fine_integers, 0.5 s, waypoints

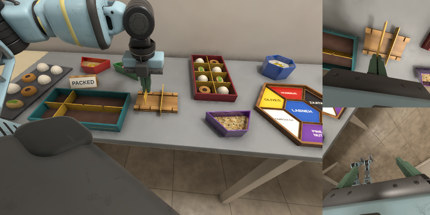R 397 -345 274, 0 0 -100, 0 -100 0, 110. L 472 305 87, 1 0 -100, 52 -86 0, 2. Base. Camera 194 46 404, 55 39 -74, 58 -81 0
39654,-34542,27423,-31374,7,-61,11000,47224,30484,8707,30247,8410,144,156,0,0,0

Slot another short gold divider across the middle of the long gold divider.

39672,-34525,27424,-31380,7,-60,11000,33576,43355,10082,30338,8194,-84,0,0,2,1
